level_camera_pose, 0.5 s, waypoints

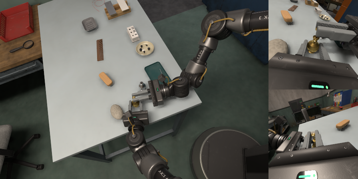R -84 658 301, -99 7 -15, -15 2 99, 14. L -89 719 300, -6 34 94, 100 0 7, 38. Camera 1596, -12 88 46, 99 13 0
R479665325401507485485502599014 L478680325494534594600500507038

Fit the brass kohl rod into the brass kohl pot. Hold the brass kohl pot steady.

R479668325401507485485502599010 L478680325494534594600500507033
